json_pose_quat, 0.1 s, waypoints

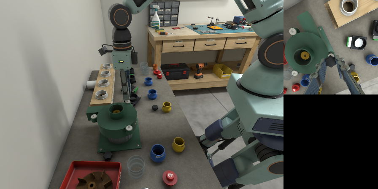R 528 69 165, -1 1 -100, 14 -99 -1, 28. Base. Camera 356 551 505, 18 -80 -57, -98 -21 -2
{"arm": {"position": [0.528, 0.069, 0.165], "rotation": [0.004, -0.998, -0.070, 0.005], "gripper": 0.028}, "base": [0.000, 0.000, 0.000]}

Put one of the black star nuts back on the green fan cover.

{"arm": {"position": [0.531, 0.067, 0.158], "rotation": [0.002, -0.988, -0.152, -0.001], "gripper": 0.000}}
